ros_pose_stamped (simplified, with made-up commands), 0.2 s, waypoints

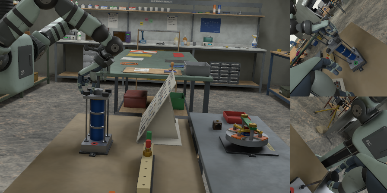R 397 -82 236, 1 0 -100, -100 -5 -1, 11, tips 13 23 104, 14 55 106, 5 37 60, -8 34 53. L 412 175 251, 0 0 -100, -26 97 0, 52, tips 12 -7 105, 20 -71 105, 5 -71 105, -9 -34 55. Base. Camera 677 -1355 502, -4 98 -21, 100 5 4
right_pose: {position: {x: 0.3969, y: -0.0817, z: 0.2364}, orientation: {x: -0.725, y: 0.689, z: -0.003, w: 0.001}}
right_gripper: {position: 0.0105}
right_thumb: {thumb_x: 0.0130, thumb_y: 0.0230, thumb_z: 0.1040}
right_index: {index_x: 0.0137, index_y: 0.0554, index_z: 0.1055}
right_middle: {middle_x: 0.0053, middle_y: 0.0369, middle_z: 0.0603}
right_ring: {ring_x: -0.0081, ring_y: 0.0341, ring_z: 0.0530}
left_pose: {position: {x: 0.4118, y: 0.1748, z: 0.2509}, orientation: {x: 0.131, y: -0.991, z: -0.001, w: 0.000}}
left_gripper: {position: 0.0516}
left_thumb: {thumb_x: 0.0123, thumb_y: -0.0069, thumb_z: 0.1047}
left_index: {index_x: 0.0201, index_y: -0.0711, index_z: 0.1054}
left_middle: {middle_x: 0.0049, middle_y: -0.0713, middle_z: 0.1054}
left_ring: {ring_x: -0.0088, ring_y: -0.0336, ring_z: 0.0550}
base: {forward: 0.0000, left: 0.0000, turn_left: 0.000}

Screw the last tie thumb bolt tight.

right_pose: {position: {x: 0.3975, y: -0.0831, z: 0.2369}, orientation: {x: -0.552, y: 0.834, z: -0.004, w: 0.003}}
right_gripper: {position: 0.0000}
right_thumb: {thumb_x: 0.0152, thumb_y: 0.0412, thumb_z: 0.0976}
right_index: {index_x: 0.0164, index_y: 0.0346, index_z: 0.0976}
right_middle: {middle_x: 0.0053, middle_y: 0.0369, middle_z: 0.0573}
right_ring: {ring_x: -0.0081, ring_y: 0.0341, ring_z: 0.0510}
left_pose: {position: {x: 0.4125, y: 0.1732, z: 0.2510}, orientation: {x: 0.131, y: -0.991, z: -0.002, w: 0.000}}
left_gripper: {position: 0.0520}
left_thumb: {thumb_x: 0.0125, thumb_y: -0.0065, thumb_z: 0.1047}
left_index: {index_x: 0.0200, index_y: -0.0716, index_z: 0.1054}
left_middle: {middle_x: 0.0049, middle_y: -0.0721, middle_z: 0.1054}
base: {forward: 0.0000, left: 0.0001, turn_left: 0.000}
